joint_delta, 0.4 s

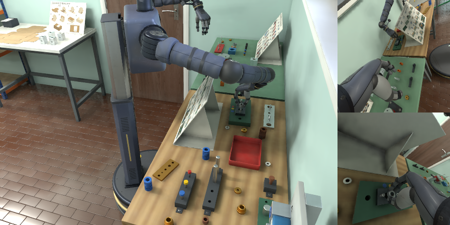R joints 77 35 -102 70 125 -73 -104, 508 -162 879, 0 0 -100, -62 79 0, 15, tips 15 30 124, 24 59 125, 6 61 125, -10 43 58, -22 41 53. L joints 103 90 -98 103 123 -75 -60, 418 400 1093, 0 0 -100, -33 94 0, 57, tips 15 -11 124, 24 -82 125, 6 -83 126, -10 -40 66, -21 -40 59. Torso joints 757. Base. Camera -5 -1329 1672, 9 82 -56, 99 -13 -4

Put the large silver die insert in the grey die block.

R486492501489493507493486t501508498i499495498m500498499r500500500l500500500 L500500500499501500499499t500500500i500500500m500500500r500500500l500500500 B500500500
